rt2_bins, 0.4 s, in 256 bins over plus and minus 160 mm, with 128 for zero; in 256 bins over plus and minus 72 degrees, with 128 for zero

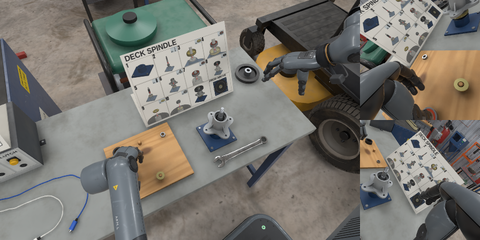R 481 -199 248, 1 0 -100, 94 35 1, 96, tips 17 -13 122, 29 106 123, 6 107 125, -18 107 121. L 598 319 68, -5 -3 -100, -68 73 2, 42, tips 17 -18 124, 26 -75 125, 6 -77 124, -13 -40 67. Base. Camera 280 351 822, 43 -30 -85, -59 -81 -1

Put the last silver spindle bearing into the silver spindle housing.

0 128 128 128 128 128 128 0 128 128 128 128 128 128 128 128 128 128 128 128 132 149 120 128 128 128 102 128 130 128 128 126 128 128 126 128 128 128 128 128 128 128
